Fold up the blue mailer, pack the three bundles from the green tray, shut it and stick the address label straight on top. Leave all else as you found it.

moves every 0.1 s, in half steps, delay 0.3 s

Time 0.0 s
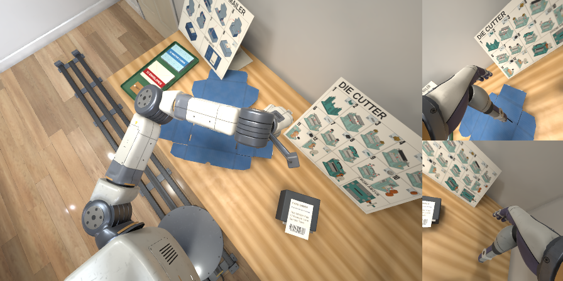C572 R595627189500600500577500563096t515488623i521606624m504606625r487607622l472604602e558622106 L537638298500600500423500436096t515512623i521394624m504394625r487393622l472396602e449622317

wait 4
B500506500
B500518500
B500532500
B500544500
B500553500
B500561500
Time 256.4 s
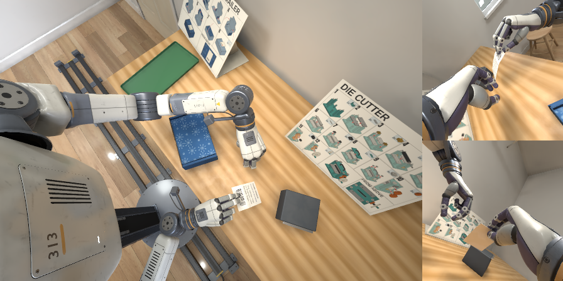C572 R508657249589537528536407511000t515543623i523554625m507553625r490543556l478542551e432650154 L517661283506598483472518594015t515468624i524438625m506438625r490460566l479461560e434637324

B496516500
B492528500
B489540500
B487550500
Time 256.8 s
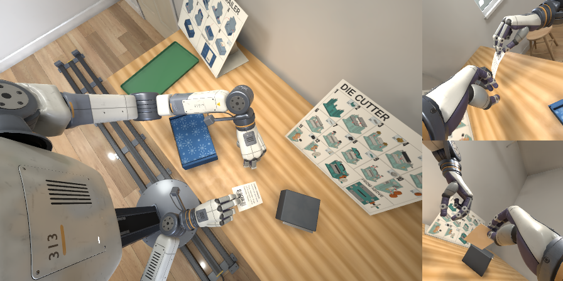C572 R508657250588537528536407511000t515543623i523554625m507553625r490543556l478542551e431650156 L517661283506598483472518594015t515468624i524438625m506438625r490460566l479461560e432637326

Rt500510496m499493496 B486557499
B484562499
B482567499
B482568500
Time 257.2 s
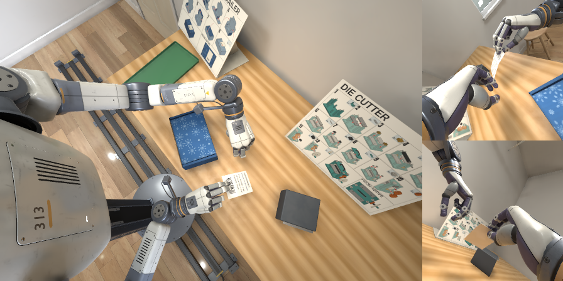C572 R496657264588537528536407511000t515543623i523554625m506553625r490543556l478542551e418650171 L505661297506598483472518594015t515468624i524438625m506438625r490460566l479461560e420637341

B483567500
B484563500
B485558499
B487549499
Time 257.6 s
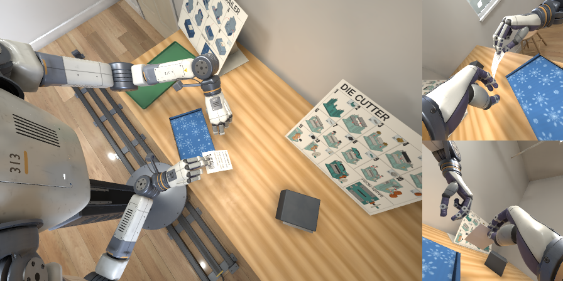C572 R478657285589537528536407511000t515543623i523554625m506553625r490543556l478542551e400650193 L488661318506598483472518594015t515468624i524438625m506438625r490460566l479461560e402637363

B489540500
B492531500
B495518500
hold
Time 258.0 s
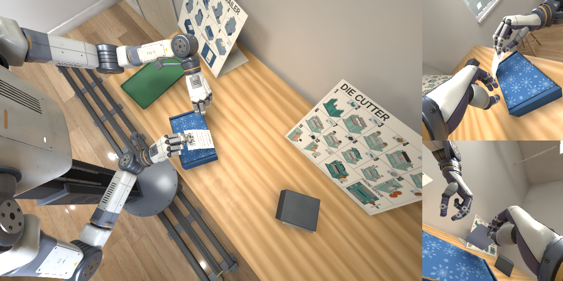C572 R465657302589537527536407511000t515543623i523554625m506553625r490543556l478542551e389650207 L474661335506598483472518594015t515468624i524438625m506438625r490460566l479461560e391637377

hold
hold
hold
hold
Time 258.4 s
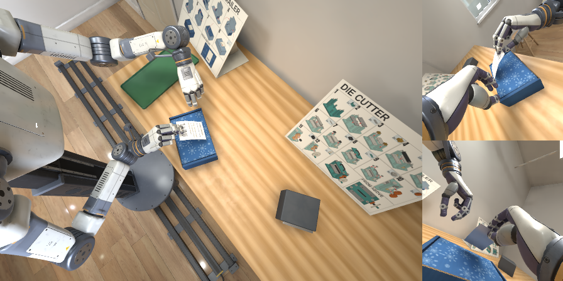C572 R459657309589537527536407511000t515543623i523554625m506553625r490543556l478542551e383650214 L468661342506598482472519594015t515468624i524438625m506438625r490460566l479461560e385637384

R501510506498498500500 L506506475504500502500t500498500i500502500m500502500 B500500500
R506522503498496500500 L517514444510500503500t500493498i499504499m500503499e526486494
R510530501498496500500 L525518423512500505500t500496500i500503500m500503500e538474501
R508530499 L526520427512498505500t501488496i499506498m500505498r500500499l500500499e540476494
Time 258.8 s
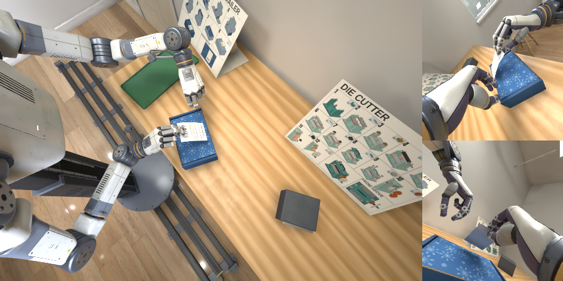C572 R459657308589537527536407511000t515543623i523554625m506553625r490543556l478542551e383650213 L469661341506598483472518594015t515468624i524438625m506438625r490460566l479461560e385637383

R498528502500498500500 L520520432510498503500t500499501i501503501m500503501r499500500l501500500e538488472
R488526501 L518520432512498503500t501490496i499506498m500505498r500500499l500500499
R484526497 L520518430512498503500t499503502i501501501m500502501r500500501l500500501
R485524493 L522516432512498503500t499500501i500504500m500504500
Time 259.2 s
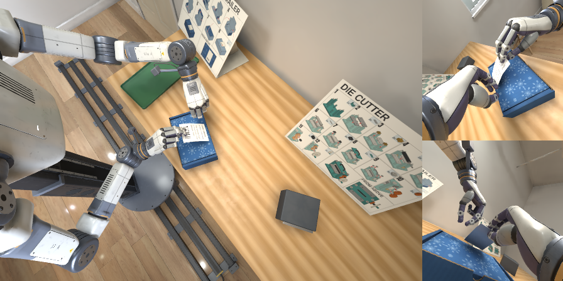C572 R461662308588538529536407513000t515543623i523554625m506553625r490543556l478542551e385651213 L473664329503599490471510595006t515463624i523442625m506441625r490460566l479461560e392634382

R491516495 L514512455
R496506498 L507504483t500498501i500504500m500504501
L500500502500500500500t500497500m500501500
Lt502481492i497510496m499509495r500500498l501500498
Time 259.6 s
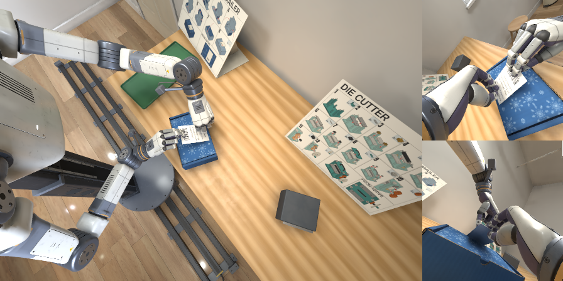C572 R458667308588538529535407513000t515543623i523554625m506553625r490543556l478542551e385651213 L477668316500600499470501595000t515460623i524446625m506446625r490460566l478461560e400632373

Lt505463479i494519491m498518489r500500497l501500497
Lt507459473i494522488m498521487
Lt505468482i495518492m499516491r500500497l501500497
R502500500 Lt503478488i496512494m499510494r500500497
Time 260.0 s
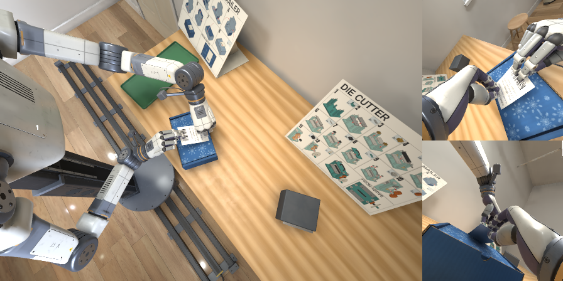C572 R458668308588538529535407513000t515543623i523554625m506553625r490543556l478542551e385651213 L478668314500600500470500595000t515457624i524449625m506449625r490460566l479461560e401631371

Lt501487493i498508497m499506497r500500497l501500498
Lt500496498i499502499m499501500r500500497l500500498
Lt499503500i499497501m499499501r500500497l500500498
Lt500503500i499498501m500499501l500500498
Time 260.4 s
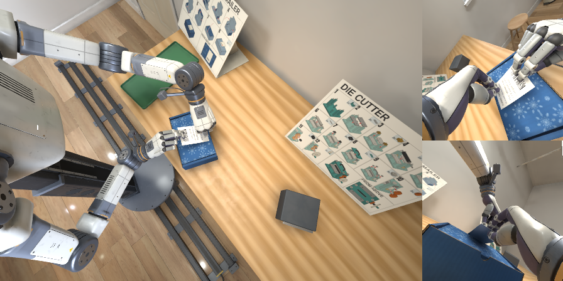C572 R458668308588538529535407513000t515543623i523554625m506553625r490543556l478542551e385651213 L478668314500600500470500595000t516452622i526453624m506452624r490460562l479461556e401632371

Lt500502500m500499501r500499498l500499499
L500508500r499498500
L500520500l500499501
L498528500
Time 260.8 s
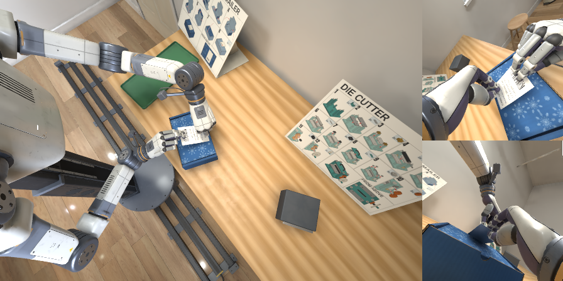C572 R458668308588538529535407513000t515543623i523554625m506553625r490543556l478542551e385651213 L478668314500600500470500595000t515455622i525450625m505450625r490460559l479461554e401632371

L498528500r500500501
L500526500
L500526500
L500520500
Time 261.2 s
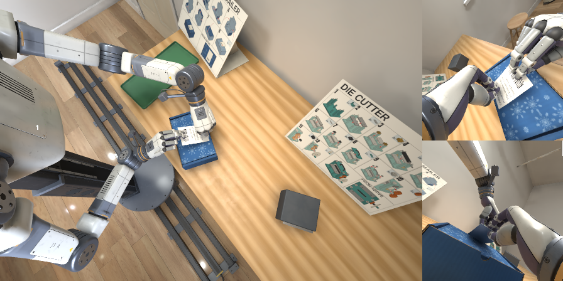C572 R458668308588538529535407513000t515543623i523554625m506553625r490543556l478542551e385651213 L478672314500600500470500595000t515456622i525449626m505450625r490458559l478459554e400633371

hold
hold
Ll500500501
hold
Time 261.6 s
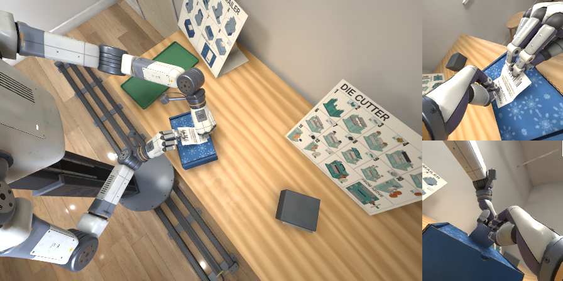C572 R458668308588538529535407513000t515542623i523554625m506553625r490543556l478542551e385651213 L478675314500600499470501595000t515457622i525450626m505451625r490459560l478459554e399633370

hold
Rt500505499i500497499m500497499
Rt500501500i500499500m500499500
Rt500498500i500502500m500502500
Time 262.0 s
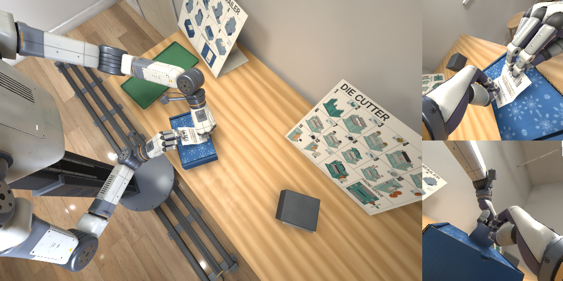C572 R458668308588538529535407513000t515542623i523554625m506553625r490543556l478542551e385651213 L478675314500600499470501595000t515457622i525450626m505451625r490459560l478459555e399633370

Rt500496500i500504500m500504500
Rt500492500i500508500m500508500r500499502l500499501
Rt500490500i500506500r500497503l501498505
Rt500490500r500498506l501499503
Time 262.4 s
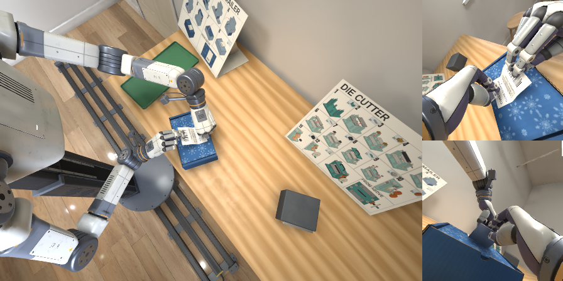C572 R458668308588538529535407513000t515541624i523554625m506554625r490543556l478542551e385651213 L478675314500600499470501595000t515457622i525450626m505451625r490459560l478459555e399633370

Rt501492500i501502500r500499504l501498506
R487502491t501494500m500501500
R461502473r500500502
R457498448i500501500m500501500r500500502l500500502
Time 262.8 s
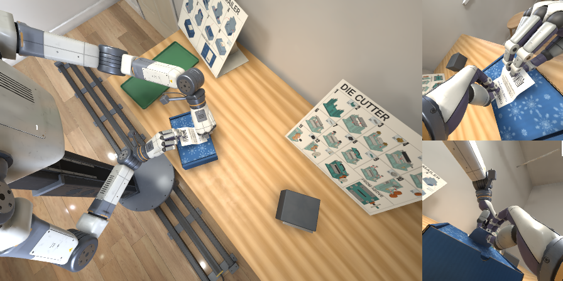C572 R458668308588538530535407513014t515532624i523561625m506562625r490540559l478540554e385651213 L478675314500600499470501595000t515457622i525450626m505451625r490459560l478459555e399633370

R483490425t499502500r500500502
R512484409t500504500i499500500m500500499r500500503e513456421
R521482404t499503500i500501500m500501500r500500503l501500501e521450418
R520480406t500501500i500502500m500502500r500500502e521446420 L490504499
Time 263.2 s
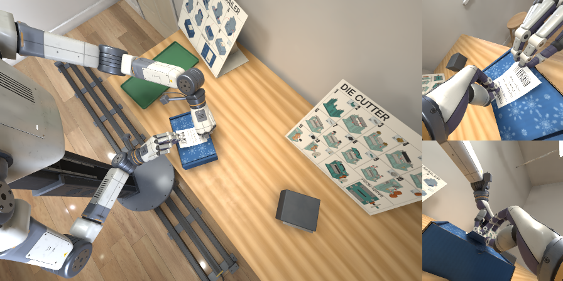C572 R452668303588538530536407513021t516527624i524562625m506562625r490540563l478539558e382648208 L478675314501600499470501595000t515457622i525450626m505451625r490459560l478459555e399633370

R520480406e519442424 L471486495
R515484426e517452444 L455480488
R507492461 L449486487
R499498490500502498500 L457508488
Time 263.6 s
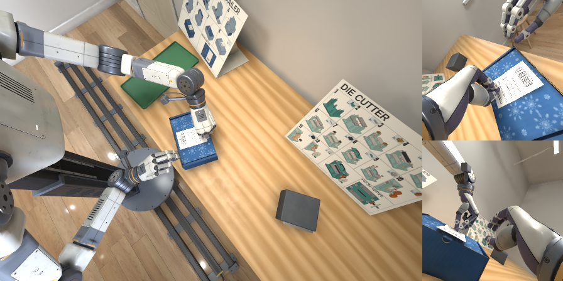C572 R454664284588538530536407513019t515530624i523563625m506563625r490540566l479539560e385638192 L477675314500600500470501595000t515457622i525450626m505451625r490459560l478459555e399633370

L475526494
L492528497
L498516500m501500500
L490502499
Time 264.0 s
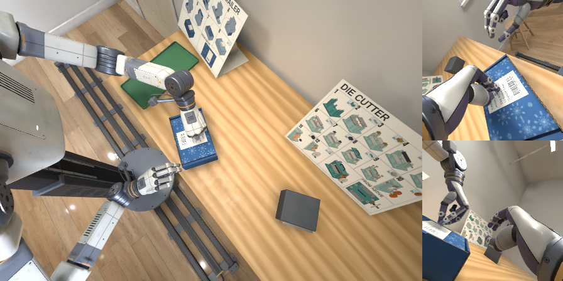C572 R456662274588537530535407513021t515529624i524565625m506565625r490540566l479539560e387632184 L468673311500600500470500595000t515456622i525449626m505450626r490459560l478459555e393637373

L475484494
L459478488i500501500
L450486484
L457508488
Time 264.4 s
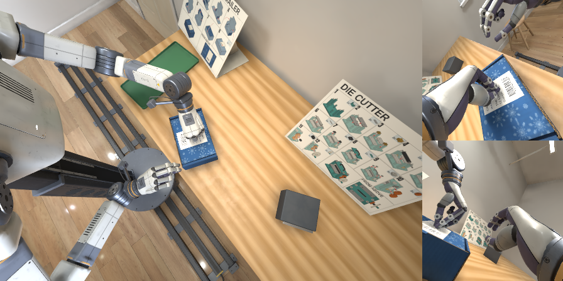C572 R456662274588537529535407513021t515529624i524565625m506565625r490540566l479539560e387632184 L466675310500600500470500595000t515457622i525450626m505450625r490459560l478459555e391638374

R500500500 L475526494
L494530499
hold
hold
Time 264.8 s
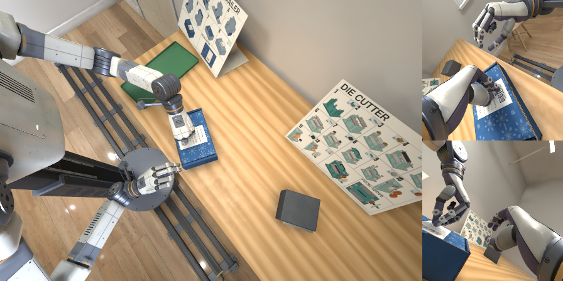C572 R456662275588537529535407513021t515529624i524565625m506565625r490540566l479539560e387632184 L458674308500600500470500595000t515457622i525450626m505450625r490459560l478459555e387640375

hold
hold
hold
R505496489t500497500i500503500m500503500 L500488502m499499501
